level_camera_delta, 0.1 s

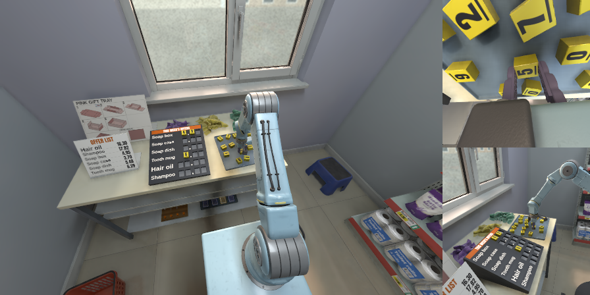R 119 701 634, 0 100 0, 94 0 34, 32. Camera 731, 0 73 69, 100 0 0

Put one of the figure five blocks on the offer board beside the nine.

R500488500501504500469
